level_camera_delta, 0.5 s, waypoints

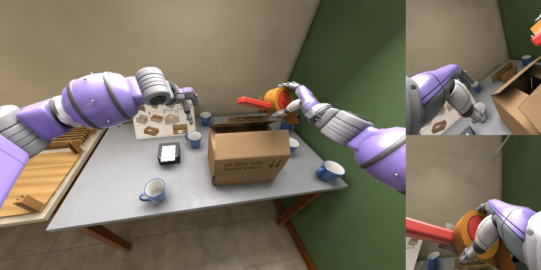R 284 243 471, -44 56 70, 30 -64 70, 96, tips 15 -10 123, 22 107 122, 5 108 125, -12 106 122. L -36 282 460, 26 94 21, -18 27 -95, 80, tips 15 1 125, 21 -94 125, 4 -94 126, -13 -95 121. Base. Head 7 41. Camera 1436, 0 66 75, 100 0 0

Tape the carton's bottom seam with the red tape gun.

R552484504509523534492t494519501i498482504m500481502r503489502 L541504498491491501501t500500500i500500500m500501500r500500500 B500500500
